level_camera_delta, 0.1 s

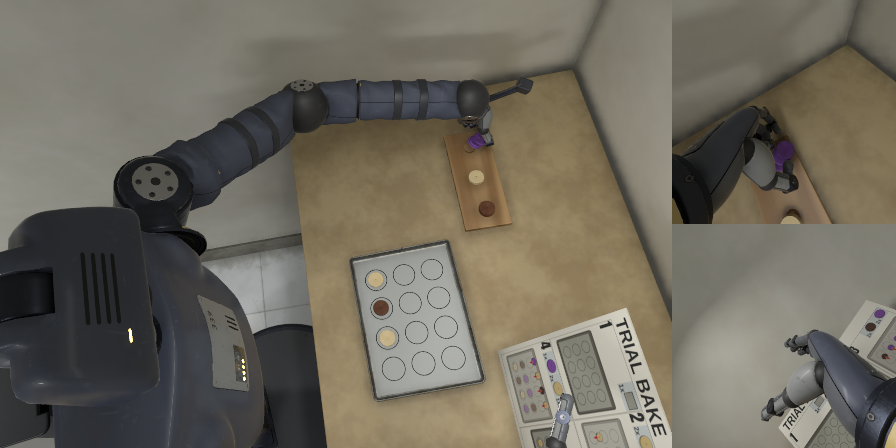R 244 722 6, 62 -17 76, 76 -11 -65, 96, tips 15 -12 123, 21 106 124, 4 106 125, -13 107 122, -28 104 102. L 211 1050 643, 29 92 -25, 5 -27 -96, 29, tips 16 -16 107, 16 -78 108, 6 -43 74, -10 -41 66, -22 -39 59. Camera 1091, -11 92 38, 99 12 0

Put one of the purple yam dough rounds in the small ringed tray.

R500500499 L501505502501500500501t500500501i500500500m500500499l500500500
